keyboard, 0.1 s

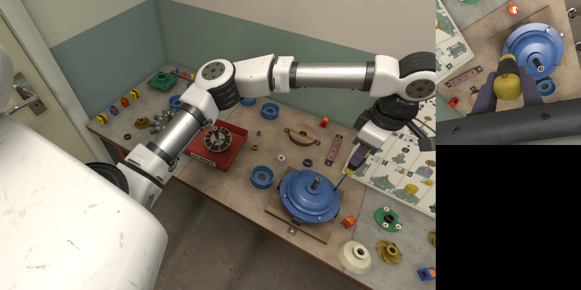R 336 474 352, 0 100 0, -73 0 -69, 30. Base. Camera 1499, 0 77 63, 100 1 0

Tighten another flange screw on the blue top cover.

> d1 e12 x10
